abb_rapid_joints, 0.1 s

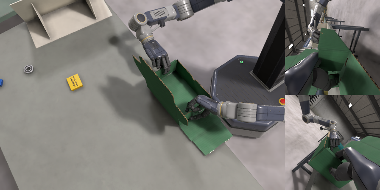R joints 32 64 -38 59 103 -91 -78, 584 -131 849, 18 50 -84, -7 86 50, 5, tips 14 46 122, 22 66 124, 4 65 125, -10 43 56, -22 42 51. L joints 39 55 -52 87 81 -61 -86, 612 99 834, 72 -21 -66, 12 98 -18, 10, tips 15 -29 125, 15 -65 125, 6 -43 74, -10 -40 65, -21 -39 60. Torso joints 369. Base. Camera 978 466 1989, -20 -42 -88, -83 56 -8
T_ROB_R: MoveAbsJ [31.7,63.6,-37.5,59.2,102.6,-90.5,-78.1], vmax, fine, tool0;
T_ROB_R: g_MoveTo 4.6;
T_ROB_R: Set_thumb [13.7,46.0,122.3];
T_ROB_R: Set_index [21.9,66.3,123.8];
T_ROB_R: Set_middle [4.1,64.8,124.9];
T_ROB_R: Set_ring [-10.5,43.0,55.6];
T_ROB_R: Set_little [-22.0,42.2,50.7];
T_ROB_L: MoveAbsJ [39.4,55.3,-52.3,87.3,80.6,-61.2,-85.7], vmax, fine, tool0;
T_ROB_L: g_MoveTo 10.1;
T_ROB_L: Set_thumb [15.2,-28.9,124.9];
T_ROB_L: Set_index [15.3,-64.8,125.1];
T_ROB_L: Set_middle [5.9,-43.1,73.8];
T_ROB_L: Set_ring [-9.7,-39.9,65.3];
T_ROB_L: Set_little [-21.4,-39.4,59.6];
Set_torso [369.3];
Set_base [0.0,0.0,0.0];

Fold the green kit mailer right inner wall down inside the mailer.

T_ROB_R: MoveAbsJ [31.6,65.6,-39.3,61.4,99.8,-90.3,-74.7], vmax, fine, tool0;
T_ROB_R: g_MoveTo 0.0;
T_ROB_R: Set_thumb [20.9,80.6,100.2];
T_ROB_R: Set_index [20.9,48.3,117.9];
T_ROB_R: Set_middle [4.8,45.6,114.7];
T_ROB_R: Set_ring [-10.2,42.7,55.6];
T_ROB_R: Set_little [-21.2,41.4,51.6];
T_ROB_L: MoveAbsJ [39.5,54.8,-52.3,86.8,81.0,-61.1,-87.0], vmax, fine, tool0;
T_ROB_L: Set_thumb [14.9,-29.6,124.4];
T_ROB_L: Set_index [15.1,-65.7,125.2];
T_ROB_L: Set_middle [6.8,-43.2,74.8];
T_ROB_L: Set_ring [-9.8,-40.4,66.0];
T_ROB_L: Set_little [-20.9,-39.5,59.1];
